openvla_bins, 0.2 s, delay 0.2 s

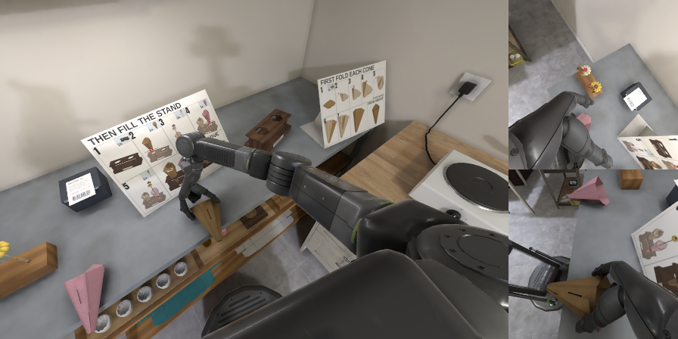R -170 131 649, 53 75 39, -84 53 12, 90, tips 15 -6 124, 24 99 126, 6 100 125, -10 40 66, -21 39 59. L -522 103 310, 34 -9 94, 73 -61 -32, 96, tips 15 12 123, 23 -104 125, 7 -106 126, -10 -41 66, -21 -39 60. Base. Head -22 50. Camera 626, 0 -64 -77

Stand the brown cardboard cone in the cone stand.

128 128 128 128 128 128 215 128 131 128 128 125 128 128 125 128 128 128 128 128 128 128 128 128 128 128 128 128 255 128 128 128 128 128 128 128 128 128 128 128 128 128 128 128 128 128 128 128 128
